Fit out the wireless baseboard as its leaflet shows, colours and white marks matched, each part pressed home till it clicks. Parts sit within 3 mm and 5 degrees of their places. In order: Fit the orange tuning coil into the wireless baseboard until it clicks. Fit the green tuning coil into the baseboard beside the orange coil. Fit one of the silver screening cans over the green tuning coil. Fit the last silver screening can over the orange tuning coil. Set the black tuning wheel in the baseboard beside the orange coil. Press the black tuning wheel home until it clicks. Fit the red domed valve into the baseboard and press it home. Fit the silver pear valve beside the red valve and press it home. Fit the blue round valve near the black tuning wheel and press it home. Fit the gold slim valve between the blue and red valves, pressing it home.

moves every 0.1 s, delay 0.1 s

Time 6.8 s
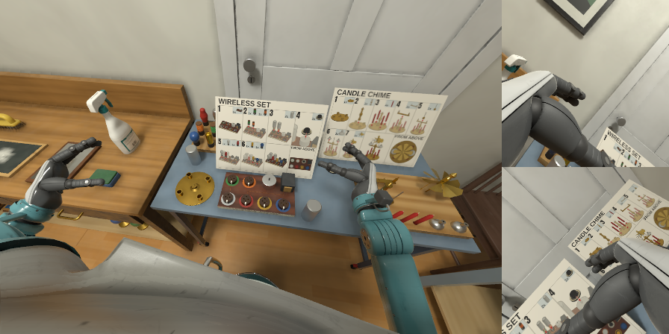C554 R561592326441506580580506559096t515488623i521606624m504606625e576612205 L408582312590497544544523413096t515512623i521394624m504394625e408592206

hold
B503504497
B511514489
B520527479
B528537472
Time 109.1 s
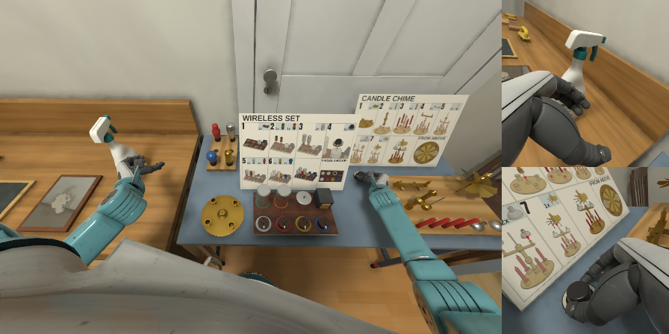C554 R621653351479565573596500527017t516524624i515570625m506543565e593600242 L418613336523553582596500473060t515491624i521415626m504416626e396594227

R497474493e515498483
R492471486e517499475
R486467477500499500500
R479466470500498500500
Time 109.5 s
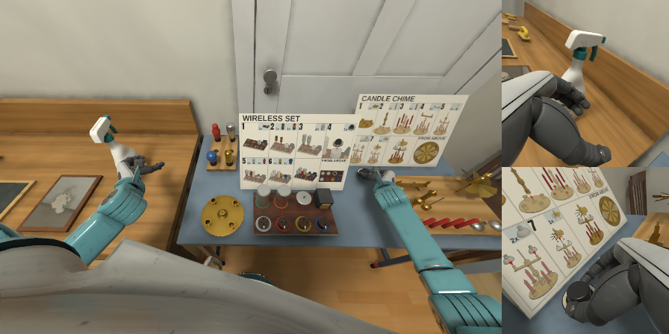C554 R618642347479565573596500527018t516524624i515570625m506544563e599600232 L418613336523553582596500473060t515491624i521415626m504416626e396594227

R470471468501496500500
R462478469501493500500e508500465
R457485472501491500500
R453490474500489501500
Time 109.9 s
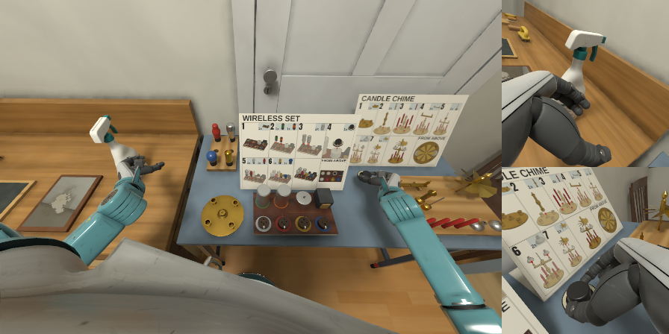C554 R605631334474564572594499534018t516524624i515570625m506544563e603601217 L418613336523553582596500473060t515491624i521415626m504416626e396594227

R451495476500488501500
R450497477501487501500
R450499479501487501500e499501483
R450499480501487500500e499500487
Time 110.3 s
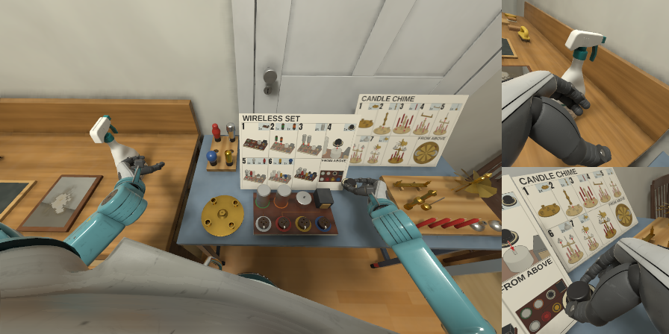C554 R584629324462564567587500549018t516524624i515570625m506544563e601602208 L418613336523553582596500473060t515491624i521415626m504416626e396594227

R450500481501487500500
R449500482501486501500
R449500486500486501500
R453500493500488501500
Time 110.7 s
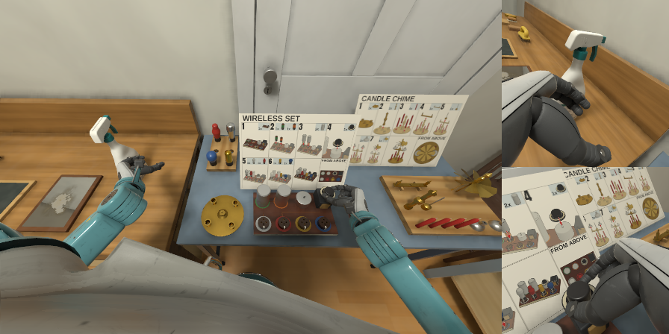C554 R562629315450563559576500565018t516524624i515570625m506544563e598603205 L418613336523553582596500473060t515491624i521415626m504416626e396594227

R469500506500492501500
R486500517e497503520
R496500515500499500500
hold
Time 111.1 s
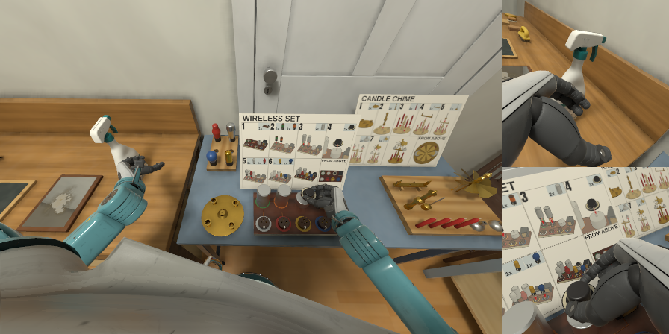C554 R551629318444562554570500572018t516524624i515570625m506544563e596605211 L418613336523553582596500473060t515491624i521415626m504416626e396594227

hold
hold
hold
R501509500
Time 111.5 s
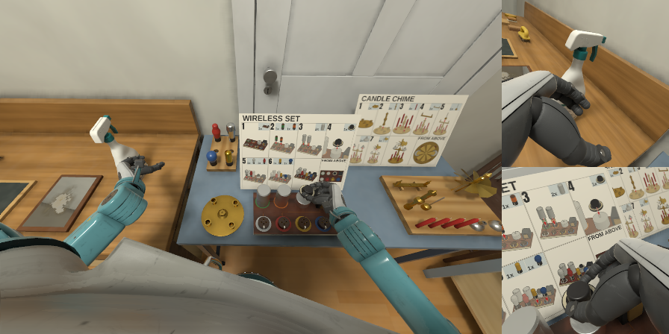C554 R551629319444562554570500572018t516524624i515570625m506544563e596605211 L418613336523553582596500473060t515491624i521415626m504416626e396594227

R501517500499500499500
R500518500
R500514501
R500509501
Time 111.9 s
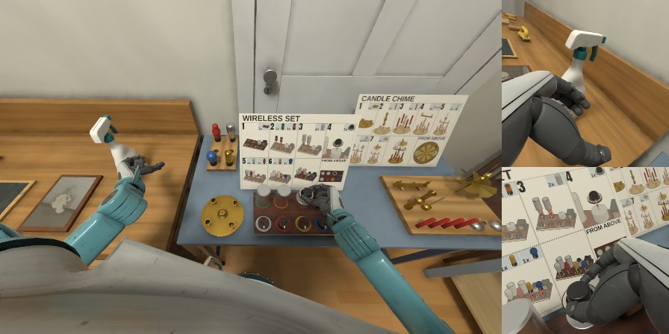C554 R551635319444563554570500572018t516524624i515570625m506544563e594606210 L418613336523553582596500473060t515491624i521415626m504416626e396594227

R500506500
R500505500
R500505500
hold
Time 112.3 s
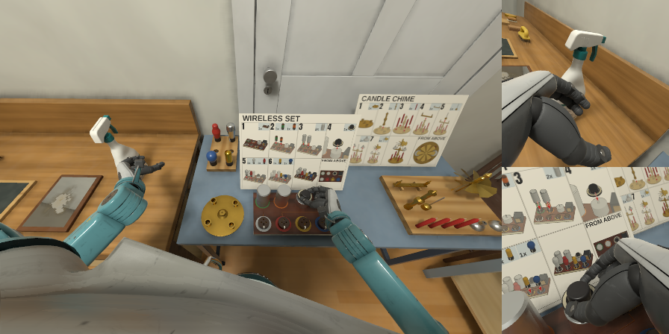C554 R551638319444563554570500572018t516524624i515570625m506544563e593607210 L418613336523553582596500473060t515491624i521415626m504416626e396594227

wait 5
R500499500
hold
hold
hold
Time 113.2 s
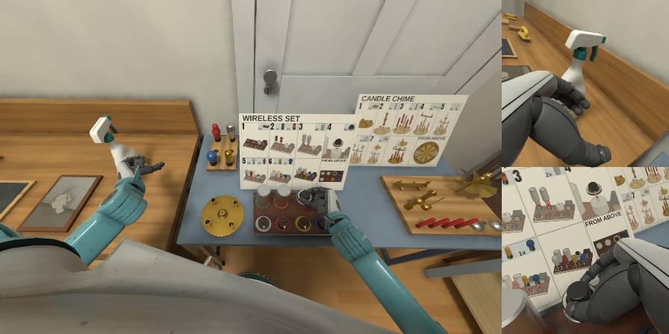C554 R551638319444563554570500572018t516524624i515570625m506544563e593607210 L418613336523553582596500473060t515491624i521415626m504416626e396594227

R500503500t502520494i503480494
R500506500t503531489i505470489
R500507500t503532488i505469488
R500508500m500501500
R499509501
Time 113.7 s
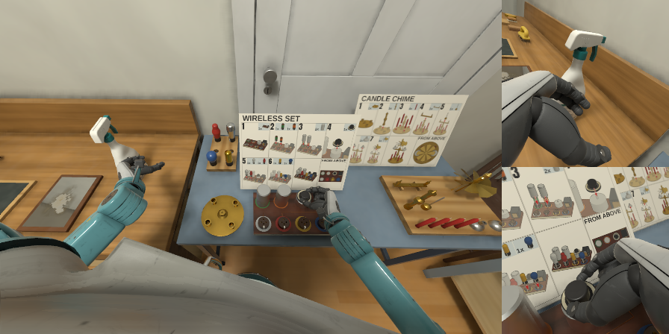C554 R551640319444563554570500572013t514526624i526564625m506544563e592607210 L418613336523553582596500473060t515491624i521415626m504416626e396594227

R499510502t503533487
R498512501
R498514501
hold
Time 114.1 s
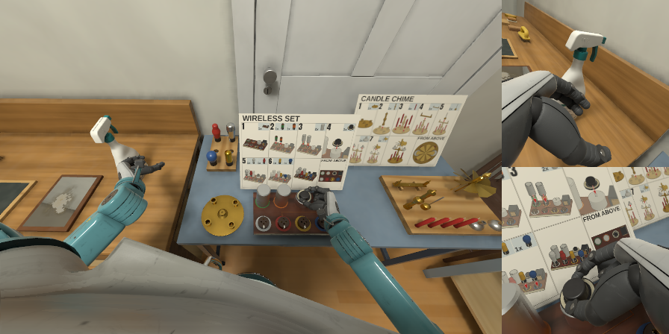C554 R551641319444562554570500572014t517525624i529563624m506545563e592607210 L418613336523552582596500473060t515491624i521415626m504416626e396594228

hold
R498507502e500501503
R498501502
R498498502
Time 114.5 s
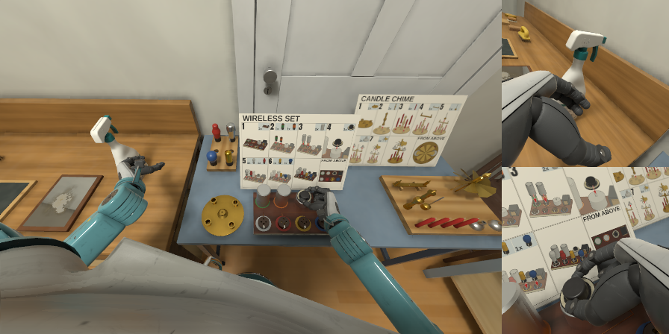C554 R552641319444563554570500572013t517526624i529563624m506545563e593607210 L418613336523552582596500473060t515491624i521415626m504416626e396594227

R498497502
R499497502
Rt504532488i491476490
hold
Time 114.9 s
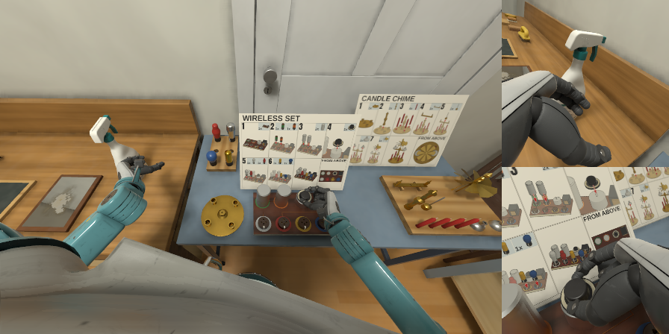C554 R551640319444564553570502572013t514526624i529563624m506545563e593607210 L418613336523553582596500473060t515491624i521415626m504416626e396594227

hold
Rt507531488i495474489
R501502501
R500504501
